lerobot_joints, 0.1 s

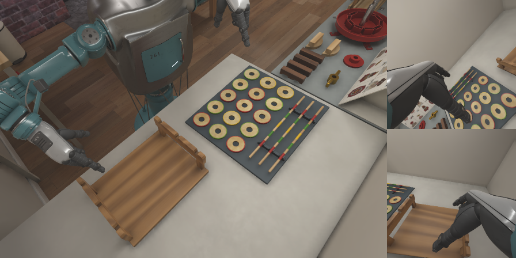R joints 67 82 -18 96 101 -83 33, 510 -428 225, 1 52 -86, 99 -14 -7, 72, tips 15 -12 123, 16 105 124, 6 44 74. L joints 147 17 -85 86 94 -96 70, 519 37 348, 0 0 -100, -100 0 0, 72, tips 15 12 123, 16 -106 124, 6 -44 75. Torso joints 169. Base. Camera 921 -379 742, -47 30 -83, 62 78 -7
{"right_j1.pos": 67.3, "right_j2.pos": 81.8, "right_j3.pos": -18.2, "right_j4.pos": 95.5, "right_j5.pos": 100.6, "right_j6.pos": -83.0, "right_j7.pos": 32.7, "right_grip.pos": 75, "right_thumb_x.pos": 15.1, "right_thumb_y.pos": -12.3, "right_thumb_z.pos": 123.0, "right_index_x.pos": 15.6, "right_index_y.pos": 105.5, "right_index_z.pos": 123.8, "right_middle_x.pos": 5.8, "right_middle_y.pos": 43.6, "right_middle_z.pos": 74.2, "left_j1.pos": 146.5, "left_j2.pos": 17.0, "left_j3.pos": -85.3, "left_j4.pos": 86.2, "left_j5.pos": 93.8, "left_j6.pos": -96.2, "left_j7.pos": 69.6, "left_grip.pos": 75, "left_thumb_x.pos": 15.2, "left_thumb_y.pos": 12.3, "left_thumb_z.pos": 123.0, "left_index_x.pos": 15.5, "left_index_y.pos": -105.5, "left_index_z.pos": 123.8, "left_middle_x.pos": 6.1, "left_middle_y.pos": -43.8, "left_middle_z.pos": 74.5, "t1.pos": 168.9, "forward.pos": 0.0, "left.pos": 0.0, "turn_left.pos": 0.0}

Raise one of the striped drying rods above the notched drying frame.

{"right_j1.pos": 77.9, "right_j2.pos": 71.2, "right_j3.pos": -31.2, "right_j4.pos": 92.8, "right_j5.pos": 95.6, "right_j6.pos": -82.1, "right_j7.pos": 35.7, "right_grip.pos": 75, "right_thumb_x.pos": 15.0, "right_thumb_y.pos": -12.0, "right_thumb_z.pos": 123.1, "right_index_x.pos": 15.7, "right_index_y.pos": 105.6, "right_index_z.pos": 124.2, "right_middle_x.pos": 5.8, "right_middle_y.pos": 43.6, "right_middle_z.pos": 74.1, "left_j1.pos": 146.5, "left_j2.pos": 17.1, "left_j3.pos": -85.3, "left_j4.pos": 86.2, "left_j5.pos": 93.8, "left_j6.pos": -96.2, "left_j7.pos": 69.5, "left_grip.pos": 75, "left_thumb_x.pos": 15.2, "left_thumb_y.pos": 12.0, "left_thumb_z.pos": 123.1, "left_index_x.pos": 15.7, "left_index_y.pos": -105.7, "left_index_z.pos": 124.2, "left_middle_x.pos": 5.8, "left_middle_y.pos": -43.4, "left_middle_z.pos": 74.8, "t1.pos": 168.8, "forward.pos": 0.0, "left.pos": 0.2, "turn_left.pos": 0.0}
